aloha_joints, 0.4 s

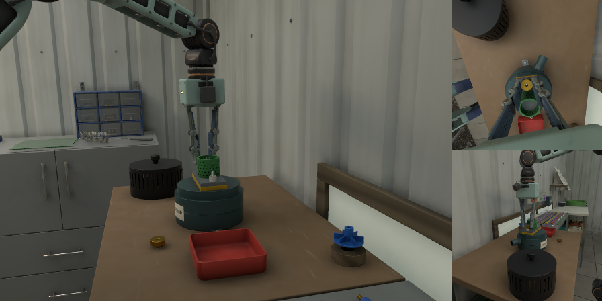R joints -13 37 18 74 -11 71 -67, 559 236 144, 0 0 -100, 99 14 0, 27. Torso joints 278. Camera 409 -653 326, 22 96 -19, 97 -23 -2
[-0.224, 0.637, 0.318, 1.286, -0.201, 1.248, -1.161, 0.19, 0.278]

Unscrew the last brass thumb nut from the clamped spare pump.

[-0.209, 0.639, 0.343, 1.285, -0.216, 1.251, -1.274, 0.01, 0.278]
